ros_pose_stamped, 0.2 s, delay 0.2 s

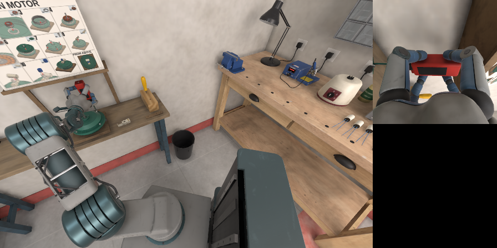R 667 -466 219, 45 -90 -2, -63 -33 70, 57, tips 0 -38 157, 39 0 156, 0 38 156, -40 0 157. Base. Head -78 48. Camera -44 86 701, 14 -66 -74, -98 -21 0
pose: {position: {x: 0.6671, y: -0.4656, z: 0.2192}, orientation: {x: 0.703, y: -0.116, z: 0.411, w: 0.569}}
gripper: {position: 0.0569}
thumb: {thumb_x: 0.0000, thumb_y: -0.0376, thumb_z: 0.1566}
index: {index_x: 0.0390, index_y: 0.0000, index_z: 0.1564}
middle: {middle_x: 0.0000, middle_y: 0.0383, middle_z: 0.1561}
ring: {ring_x: -0.0396, ring_y: 0.0000, ring_z: 0.1570}
base: {forward: 0.0000, left: 0.0000, turn_left: 0.000}
head: {pan: -1.360, tilt: 0.831}

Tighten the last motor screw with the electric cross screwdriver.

pose: {position: {x: 0.6676, y: -0.4657, z: 0.2114}, orientation: {x: 0.709, y: -0.117, z: 0.407, w: 0.564}}
gripper: {position: 0.0421}
thumb: {thumb_x: 0.0000, thumb_y: -0.0091, thumb_z: 0.1445}
index: {index_x: -0.0070, index_y: -0.0040, index_z: 0.1284}
middle: {middle_x: 0.0000, middle_y: -0.0057, middle_z: 0.1310}
ring: {ring_x: 0.0054, ring_y: -0.0050, ring_z: 0.1330}
head: {pan: -1.358, tilt: 0.831}
